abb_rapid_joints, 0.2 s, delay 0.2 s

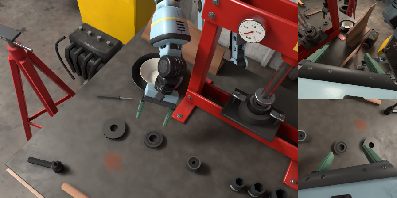R joints -34 138 16 66 -73 38 32, 643 -593 122, 39 -36 -85, -33 -91 24, 90. L joints 94 29 -40 110 -75 80 -28, 436 21 325, -9 -82 -57, -98 19 -11, 110. Torso joints 422. Camera 1072 -698 947, -52 11 -84, 18 98 1
T_ROB_R: MoveAbsJ [-33.5,137.7,16.1,65.9,-73.0,37.8,31.9], vmax, fine, tool0;
T_ROB_R: g_MoveTo 89.9;
T_ROB_L: MoveAbsJ [94.1,29.2,-40.3,109.8,-74.9,80.3,-27.6], vmax, fine, tool0;
T_ROB_L: g_MoveTo 110.0;
Set_torso [422.5];

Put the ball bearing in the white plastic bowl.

T_ROB_R: MoveAbsJ [-37.1,137.3,18.1,63.7,-69.2,33.0,42.8], vmax, fine, tool0;
